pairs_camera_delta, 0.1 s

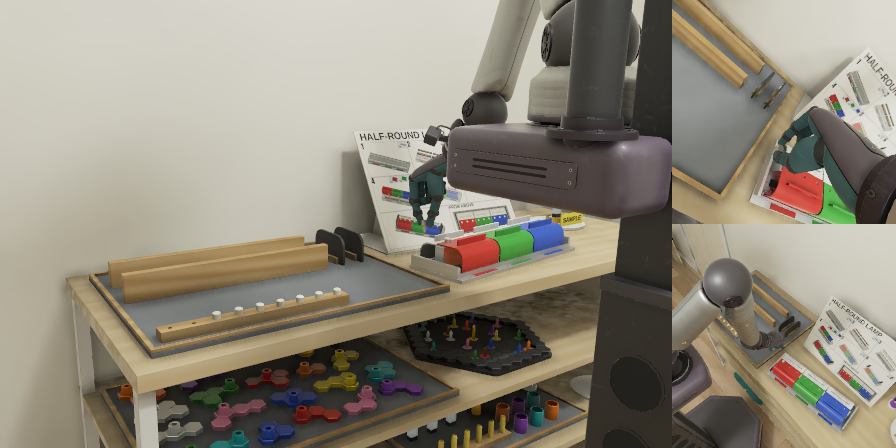R 174 -10 1195, -1 98 22, -62 -18 76, 1, tips 16 36 125, 16 59 126, 7 44 65, -10 42 57, -22 41 53. Base. Camera 369, 1 -98 -22

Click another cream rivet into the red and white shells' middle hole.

position x=+60 y=-7 z=+45 rotation rx=+0.0 ry=-0.6 rz=-0.2 grip=-1 thumb thumb_x=+1 thumb_y=+10 thumb_z=-3 index index_x=+1 index_y=-9 index_z=-3 middle middle_x=+0 middle_y=+0 middle_z=+0 ring ring_x=+0 ring_y=+0 ring_z=+0 little little_x=+0 little_y=+0 little_z=+0
